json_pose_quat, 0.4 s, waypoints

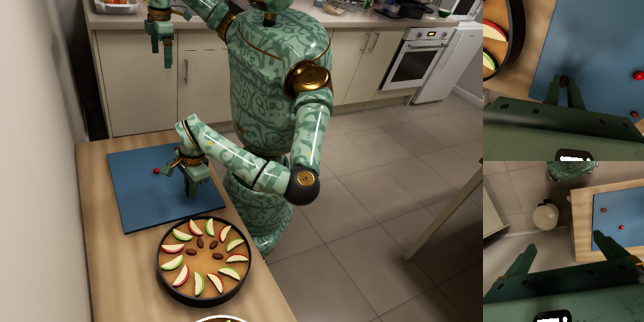R 407 -164 271, 0 0 -100, 0 100 0, 110. L 469 238 46, 0 1 -100, 10 -99 -1, 16. Base. Camera 730 792 704, -46 -60 -65, -85 50 14
{"right": {"position": [0.407, -0.164, 0.271], "rotation": [0.001, 0.000, -1.000, 0.000], "gripper": 0.110}, "left": {"position": [0.469, 0.238, 0.046], "rotation": [0.004, -0.999, -0.051, 0.000], "gripper": 0.016}, "base": [0.000, 0.000, 0.000]}

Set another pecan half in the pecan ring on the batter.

{"left": {"position": [0.486, 0.282, 0.079], "rotation": [0.004, -0.996, -0.092, 0.000], "gripper": 0.015}}
